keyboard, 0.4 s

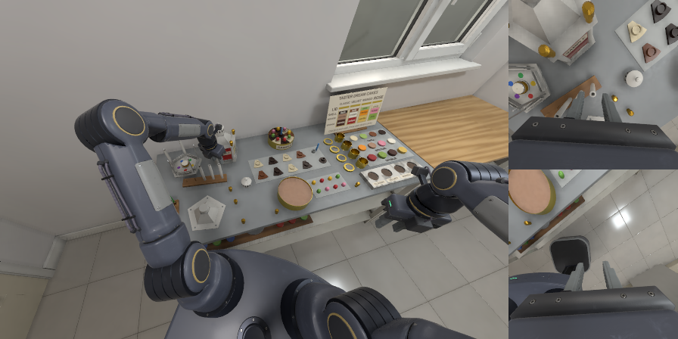R 379 474 171, 0 100 0, 97 0 -24, 35. L -178 624 546, 8 98 16, 87 0 -49, 33. Base. Head 14 52. Camera 788, 0 79 62, 100 0 0

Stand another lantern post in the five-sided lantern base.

L> f9
